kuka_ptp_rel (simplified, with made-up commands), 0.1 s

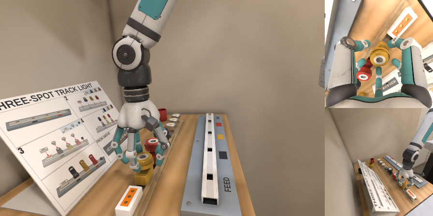R joints -17 40 105 0 35 23, 559 156 88, 0 0 -100, 100 -10 0, 74, tips 0 -45 147, 43 -14 146, 27 37 147, -27 36 147, -43 -14 146. Torso joints 760. Base. Camera 314 497 318, 45 -86 -25, -89 -45 -8

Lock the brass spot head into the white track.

PTP_REL {A1 0.03, A2 0.73, A3 -0.35, A4 0.00, A5 -0.36, A6 -0.03}
GRIP(75.0)
SET_thumb({thumb_x 0.0, thumb_y 1.1, thumb_z 0.0})
